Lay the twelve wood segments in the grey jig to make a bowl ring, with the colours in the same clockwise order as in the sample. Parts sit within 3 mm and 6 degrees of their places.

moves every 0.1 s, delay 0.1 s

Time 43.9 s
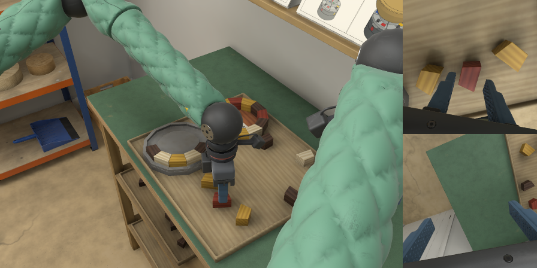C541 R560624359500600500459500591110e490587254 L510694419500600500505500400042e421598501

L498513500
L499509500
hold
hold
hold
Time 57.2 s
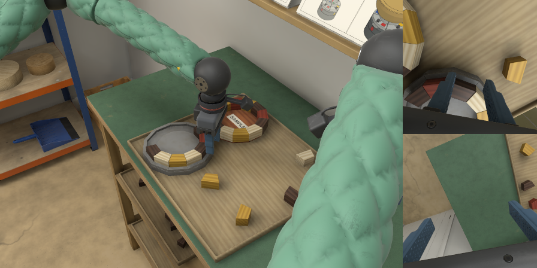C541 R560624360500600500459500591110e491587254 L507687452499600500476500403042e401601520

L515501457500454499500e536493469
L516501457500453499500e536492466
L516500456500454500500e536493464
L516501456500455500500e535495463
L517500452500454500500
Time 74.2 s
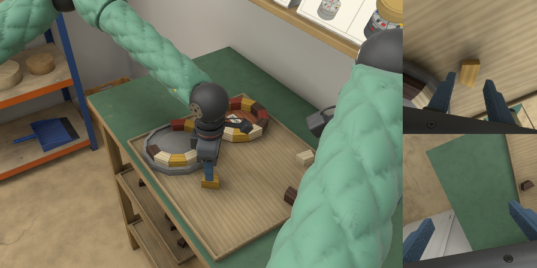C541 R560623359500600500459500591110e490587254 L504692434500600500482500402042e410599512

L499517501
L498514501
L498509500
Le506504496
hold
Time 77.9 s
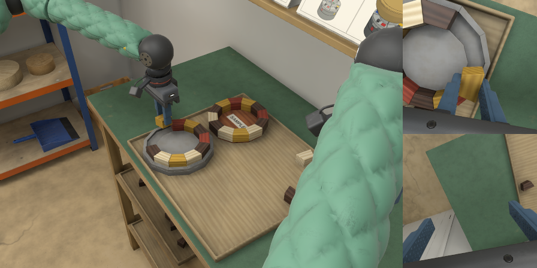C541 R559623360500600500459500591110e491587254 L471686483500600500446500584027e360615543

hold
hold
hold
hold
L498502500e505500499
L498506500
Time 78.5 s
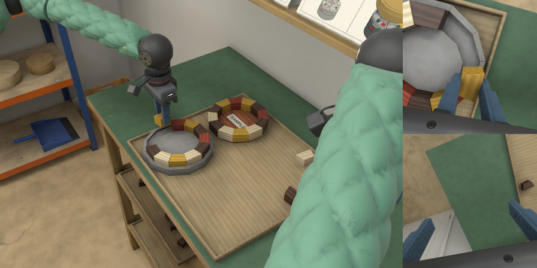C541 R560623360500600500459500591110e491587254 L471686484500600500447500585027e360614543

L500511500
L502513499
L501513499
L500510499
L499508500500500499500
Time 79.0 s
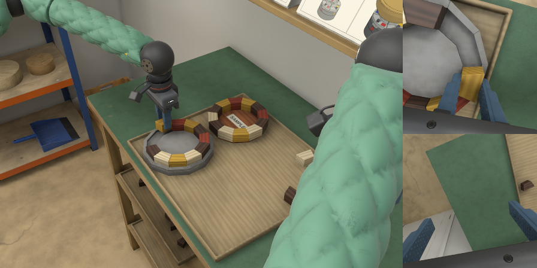C541 R560624360500600500459500591110e491587254 L472693484499600500447499585027e361617543

L499506500
hold
hold
hold
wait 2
L499499499
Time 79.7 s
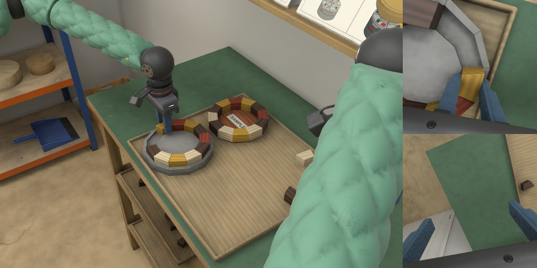C541 R560623360500600500459500591110e491587254 L472695484500600500447500585027e361618543

hold
hold
L500499499500500500515
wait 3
L498494499
L498485499
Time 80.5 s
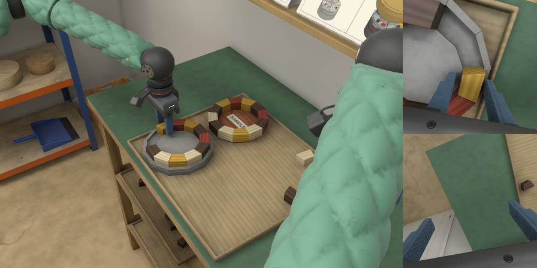C541 R560624360500600500459500591110e491587254 L472695484500600500447500585042e362618543

L504478496500497500500e510491496
L514476489500493500500e522488492
L528482479500487500500e540489486
L541492468500480500500e555492480
L549499462500474500500e563495475
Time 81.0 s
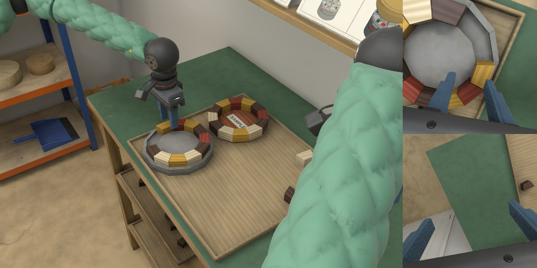C541 R559623360500600500459500591110e491587254 L480687477500600500436500577042e373612538

L551501460500470500500e565497471
L551500461500468500500e563498468
L550500461500466499500e562501465
L550501461500465499500e560501462
L551501461500463499500e559503459
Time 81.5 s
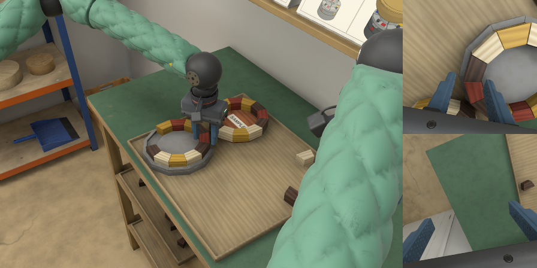C541 R560624360500600500459500591110e490587254 L506688457499600500405499531042e403609521

L551501462500464499500e557503456
L550501462500465499500e554505454
L550501462500466499500e552507451
L550501462500467499500e551510448
L550501462500470499500e549512445
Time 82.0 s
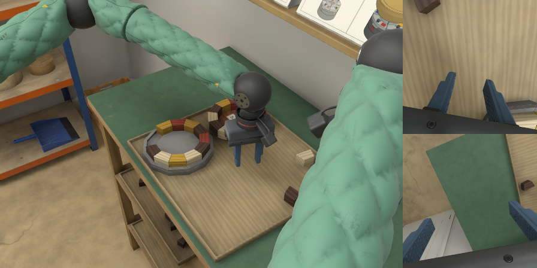C541 R560624360500600500459500591110e490587254 L530689438499600500403499474042e423608503

L548500464500474499500
L542500469500480499500
L529499480501487499500
L515499489500493499500
hold
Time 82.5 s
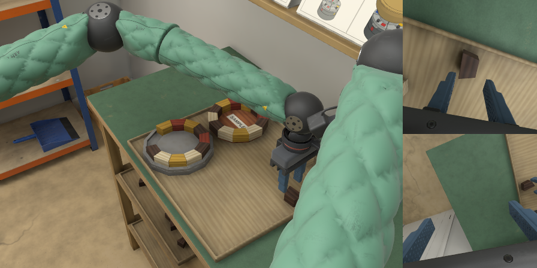C541 R560624359500600500459500591110e490587254 L552690420499600500422499437042e441611479

L499498501
hold
hold
L499506500
L499513500
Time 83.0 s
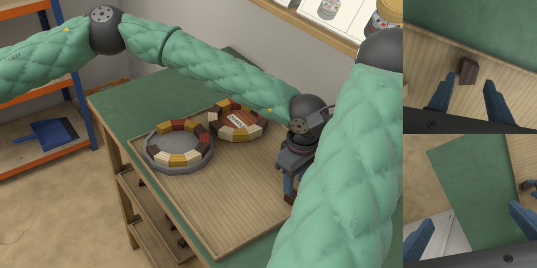C541 R560623360500600500459500591110e490587254 L554690419500600500423500436042e442612477

L499518501
L499517501500499499500
L498513501
L498508501
L498503500
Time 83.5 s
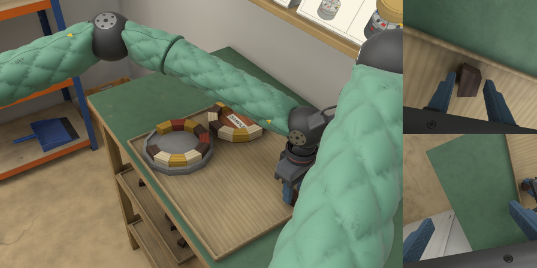C541 R560624360500600500459500591110e490587254 L554698419500600500424500435042e443616477

hold
hold
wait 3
L498498501
hold
L498498501
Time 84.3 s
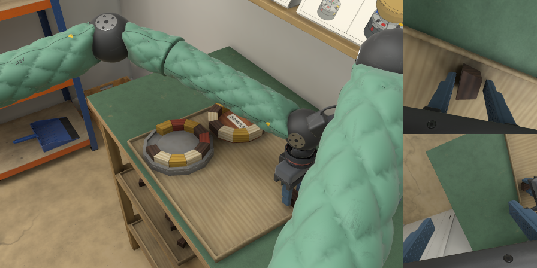C541 R560624360500600500459500591110e490587254 L554699419500600500424500435042e443617478

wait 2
L499498501500500500460
L499498501500500500460
L498498500500500500460
L498499500500500500473
L498497500
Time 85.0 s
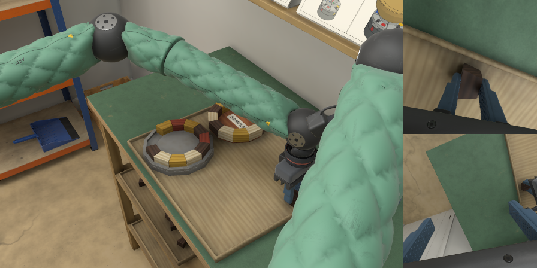C541 R560624360500600500459500591110e490587254 L554699419500600500424500435027e443617478

L499489501
L498479501
L492470505500497500500
L482469510500492500500e493485507
L466476521500483500500
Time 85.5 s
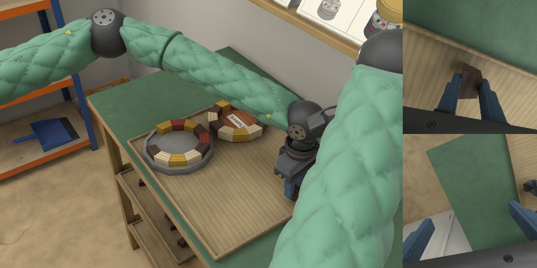C541 R560624360500600500459500591110e490587254 L553693420500600500425500434027e441613479

L452486529500476500500
L443493535500469501500
L442495535499465501500
L441496535500462501500e461487537
L440496536500459501500e457483535
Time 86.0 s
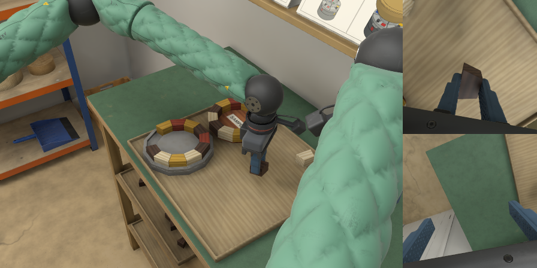C541 R560623360500600500459500591110e490587254 L527686436501600500467500406027e419599504

L439496536500458501500
L439497537500457501500
L440499537500457501500
L441501536500459501500e453492527
L440502537500460501500e450493526
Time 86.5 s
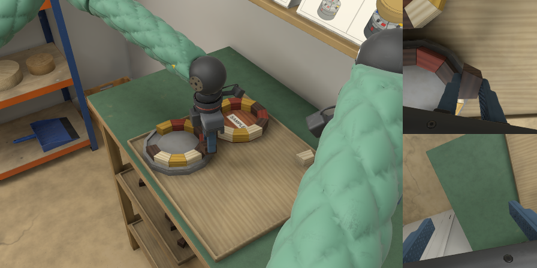C541 R560623360500600500459500591110e491587254 L498685455500600500540500408027e392590521

L440502536500463501500e450496524
L442502535500467500500e449500523
L445502533500471500500e449505522
L457501526500479501500e460515520
L472500517500487501500e476522516
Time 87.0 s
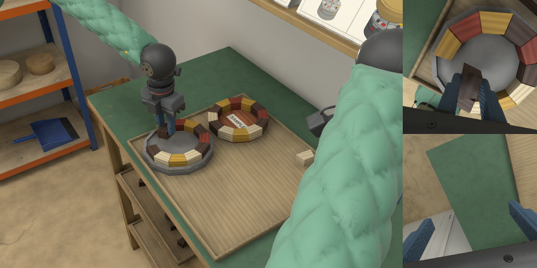C541 R560623360500600500459500591110e491587254 L472686472501600500582499443027e368588532

L486501509e491517509
Le501509503
hold
hold
hold
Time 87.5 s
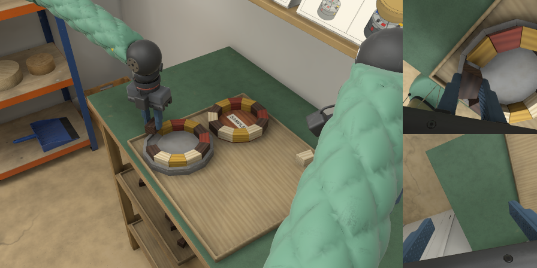C541 R560624360500600500459500591110e491587254 L465687477500600500588500453027e359594537

hold
hold
hold
hold
L499502499
L499506499
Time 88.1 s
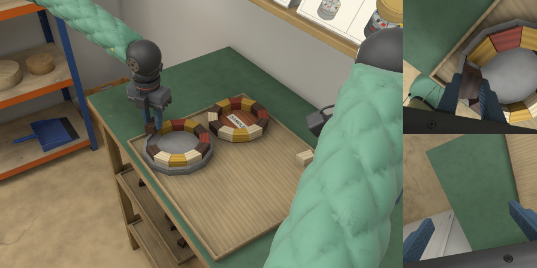C541 R560623360500600500459500591110e491587254 L465687477500600500588500453027e359594537

L500511500
L501513501
L501513501
L500510501e509515502
L499508500e507518504
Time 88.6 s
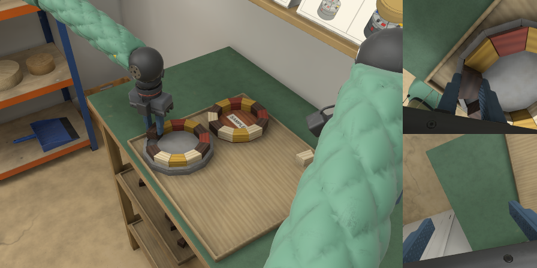C541 R560624360500600500459500591110e491587254 L465693477500600500588500453027e361598538

L498506500e506519504
L499503500
hold
L499500499
hold
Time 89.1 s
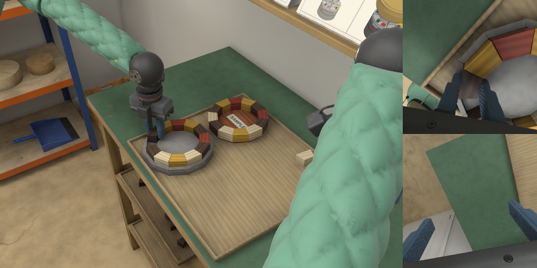C541 R560623360500600500459500591110e491587254 L465695477500600500588500453027e361602539

L499500499500500500515
hold
hold
hold
L499497500
L499489500
